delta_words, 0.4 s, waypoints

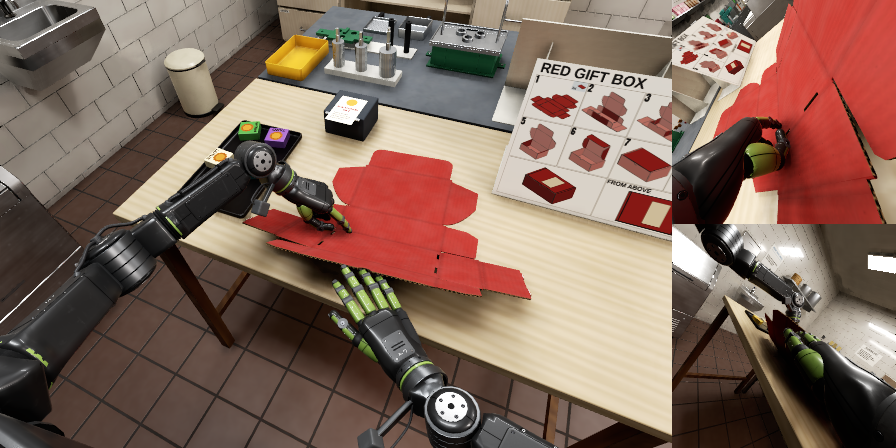R 12 642 286, -25 83 50, -40 -56 73, 33, tips 55 104 74, 27 143 97, 4 160 94, -22 142 99, -40 122 85. L -79 685 556, -1 100 3, -100 -1 2, 0, tips 33 -78 94, 25 -117 119, 6 -40 64, -10 -37 59, -22 -38 55. Base. Camera 1549, -4 77 64, 100 5 0

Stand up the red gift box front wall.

R right 7 up 15 away 9 tipnear 3 ccw 1 tipright 1 close 4t501500500m500490512r504504497l500501499 L left 6 down 17 near 6 cw 2 tipleft 4t500500500i511530507m500500501r500500500l500500500 B500500500
